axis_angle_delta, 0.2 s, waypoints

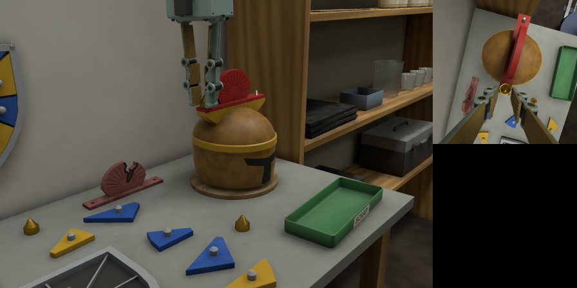R 702 634 237, 0 0 -100, -99 -13 0, 33. Camera 49 1241 420, 68 -67 -32, -71 -71 -3

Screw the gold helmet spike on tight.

position: -0.4 -0.1 0.0; rotation: 0.00 0.00 1.00 20.5
